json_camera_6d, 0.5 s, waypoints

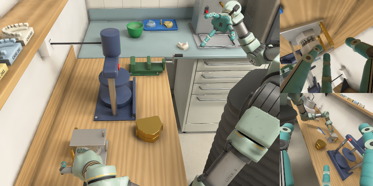R 323 -261 997, -55 62 -56, -83 -36 42, 142, tips 0 -82 147, 71 41 147, -71 41 147. L -211 225 797, -48 -1 88, -83 32 -45, 44, tips 0 54 146, 13 -12 155, -16 -8 155. Camera 1677, -1 -75 -66
{"right": {"position": [0.323, -0.261, 0.997], "rotation": [-0.060, -0.696, -0.716, -0.834, -0.360, 0.419], "gripper": 0.142, "thumb": [0.000, -0.082, 0.147], "index": [0.071, 0.041, 0.147], "middle": [-0.071, 0.041, 0.147]}, "left": {"position": [-0.211, 0.225, 0.797], "rotation": [0.278, 0.946, 0.164, -0.833, 0.323, -0.450], "gripper": 0.044, "thumb": [0.000, 0.054, 0.146], "index": [0.013, -0.012, 0.155], "middle": [-0.016, -0.008, 0.155]}}

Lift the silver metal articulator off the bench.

{"right": {"position": [0.323, -0.261, 0.998], "rotation": [-0.058, -0.696, -0.716, -0.834, -0.360, 0.419], "gripper": 0.142, "thumb": [0.000, -0.082, 0.147], "index": [0.071, 0.041, 0.147], "middle": [-0.071, 0.041, 0.147]}, "left": {"position": [-0.238, 0.235, 0.855], "rotation": [0.240, 0.941, 0.239, -0.826, 0.327, -0.459], "gripper": 0.043, "thumb": [0.000, 0.054, 0.146], "index": [0.013, -0.013, 0.155], "middle": [-0.016, -0.008, 0.155]}}
